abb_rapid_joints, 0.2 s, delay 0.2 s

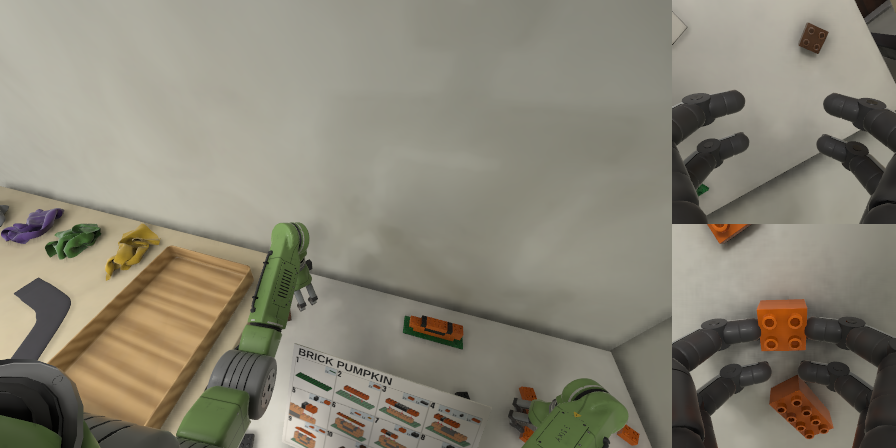R joints 51 -9 27 70 146 107 38, 312 -480 747, 0 0 -100, 54 84 0, 27, tips 18 -22 131, 18 21 131, -18 18 131, -18 -18 131. L joints -2 4 41 62 128 137 -10, 540 179 901, 0 0 -100, 77 64 0, 55, tips 18 35 135, 18 -36 135, -18 -35 135, -18 35 135. Torso joints 771. Base. Camera 115 10 1622, 72 9 -69, 13 -99 0
T_ROB_R: MoveAbsJ [50.7,-9.2,27.5,70.3,145.6,107.4,38.0], vmax, fine, tool0;
T_ROB_R: g_MoveTo 27.4;
T_ROB_R: Set_thumb [18.4,-22.0,131.5];
T_ROB_R: Set_index [18.4,21.4,131.4];
T_ROB_R: Set_middle [-18.4,17.9,130.6];
T_ROB_R: Set_ring [-18.4,-17.9,130.6];
T_ROB_L: MoveAbsJ [-2.3,4.4,40.7,62.3,128.1,137.3,-9.6], vmax, fine, tool0;
T_ROB_L: g_MoveTo 54.7;
T_ROB_L: Set_thumb [18.2,35.1,134.8];
T_ROB_L: Set_index [18.4,-35.6,135.4];
T_ROB_L: Set_middle [-18.4,-35.5,135.3];
T_ROB_L: Set_ring [-18.4,34.7,135.0];
Set_torso [770.8];
Set_base [0.0,0.0,0.0];

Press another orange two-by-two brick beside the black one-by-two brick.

T_ROB_R: MoveAbsJ [50.6,-9.4,27.7,70.5,145.5,107.6,37.9], vmax, fine, tool0;
T_ROB_R: g_MoveTo 11.3;
T_ROB_R: Set_thumb [18.4,-13.0,123.8];
T_ROB_R: Set_index [18.4,0.3,118.8];
T_ROB_R: Set_middle [-18.4,-0.7,119.3];
T_ROB_R: Set_ring [-18.4,0.7,119.2];
T_ROB_L: g_MoveTo 54.9;
T_ROB_L: Set_thumb [18.2,35.3,134.4];
T_ROB_L: Set_index [18.4,-35.8,135.7];
T_ROB_L: Set_middle [-18.4,-35.1,135.5];
T_ROB_L: Set_ring [-18.4,35.0,135.1];
Set_base [-0.1,0.1,0.0];
